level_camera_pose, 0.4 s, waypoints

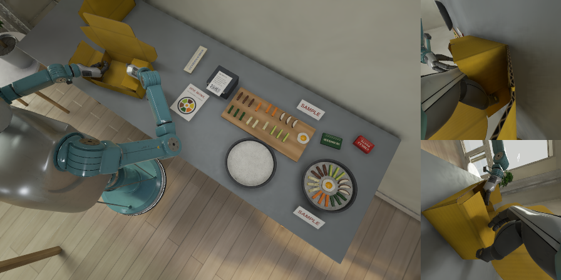R -382 963 612, 0 83 56, -92 -22 33, 60, tips 15 9 125, 21 83 125, 4 85 126. L -603 1016 697, 24 46 86, -92 -17 35, 0, tips 16 -40 124, 22 -52 126, 4 -51 124. Base. Camera 1066, -4 96 26, 100 5 0
R405741403500583556408478533060t500500500i500500500m500500500 L349754424524546586408483535000t500500500i500500500m500500500 B500500500

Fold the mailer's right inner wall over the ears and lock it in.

R402747406508575565407482532061i501503500m500500499 L349755424524545586408483535000t502473488i497523488m500503498
